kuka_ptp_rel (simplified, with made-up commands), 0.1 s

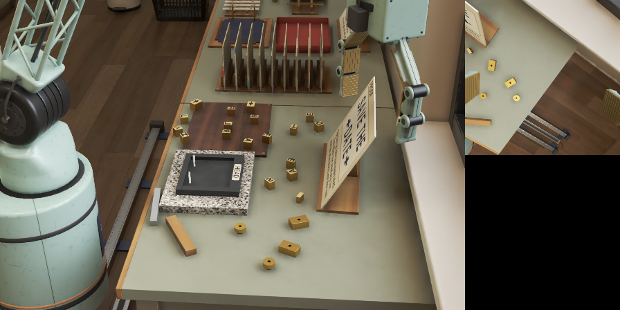R joints 41 23 93 -1 65 -41, 578 -488 341, -1 0 -100, 0 -100 0, 176. Torso joints 54. Base. Camera -41 -1418 923, 30 80 -51, 93 -37 -2

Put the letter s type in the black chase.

PTP_REL {A1 -0.02, A2 -0.07, A3 0.07, A4 -0.01, A5 -0.03, A6 0.03}
GRIP(176.0)
SET_base({forward -12.7, left -23.1, turn_left 3.59})
